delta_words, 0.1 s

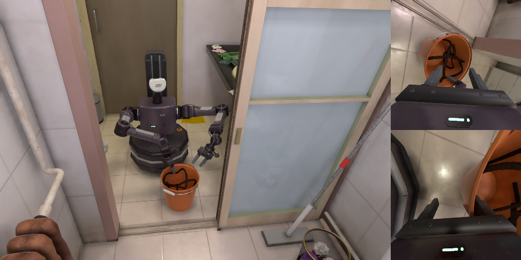R -130 1353 1432, 22 98 -2, 49 -13 -86, 87. L 62 1162 1295, -58 77 -28, -70 -64 -32, 66. Camera 1556, 2 56 83, 100 -4 0

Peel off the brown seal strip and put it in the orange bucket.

R right 0 tipaway 0 close 1 L down 3 away 3 tipright 1
